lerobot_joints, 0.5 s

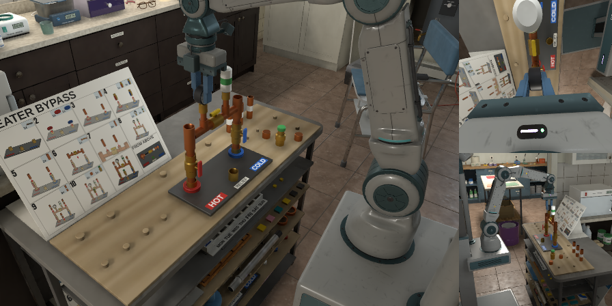R joints -2 13 0 93 0 74 -82, 529 19 278, 0 0 -100, -99 11 0, 22. Torso joints 430. Base. Camera 55 705 696, 41 -71 -58, -86 -51 2
{"j1.pos": -1.9, "j2.pos": 13.1, "j3.pos": 0.4, "j4.pos": 93.0, "j5.pos": 0.1, "j6.pos": 74.0, "j7.pos": -81.7, "grip.pos": 20, "t1.pos": 430.1, "forward.pos": 0.0, "left.pos": 0.0, "turn_left.pos": 0.0}

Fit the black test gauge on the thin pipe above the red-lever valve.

{"j1.pos": -1.9, "j2.pos": 13.2, "j3.pos": 0.4, "j4.pos": 93.1, "j5.pos": 0.0, "j6.pos": 74.0, "j7.pos": -81.7, "grip.pos": 31, "t1.pos": 430.0, "forward.pos": 0.0, "left.pos": 0.0, "turn_left.pos": 0.0}
